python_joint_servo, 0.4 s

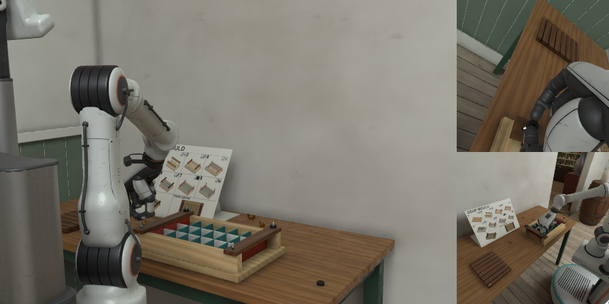R joints -23 -6 122 18 56 -90, 432 258 112, 3 -11 -99, 21 97 -10, 4, tips 24 49 155, 26 83 156, 9 64 89, -14 61 79, -31 60 72. Torso joints 400. Base. Camera -652 -774 558, 83 54 -16, 54 -84 -2
arm.servo_j([-0.399, -0.113, 2.126, 0.307, 0.983, -1.567])
arm.gripper.move(0.004)
arm.move_thumb(0.024, 0.049, 0.155)
arm.move_index(0.026, 0.083, 0.156)
arm.move_middle(0.009, 0.064, 0.089)
arm.move_ring(-0.014, 0.061, 0.079)
arm.move_little(-0.031, 0.060, 0.072)
torso.move(0.400)
base.move(0.000, 0.000, 0.000)

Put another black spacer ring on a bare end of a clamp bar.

arm.servo_j([-0.409, -0.100, 2.132, 0.301, 0.958, -1.552])
arm.gripper.move(0.000)
arm.move_thumb(0.026, 0.059, 0.150)
arm.move_index(0.027, 0.074, 0.152)
arm.move_middle(0.009, 0.063, 0.090)
arm.move_ring(-0.015, 0.061, 0.079)
arm.move_little(-0.030, 0.059, 0.072)
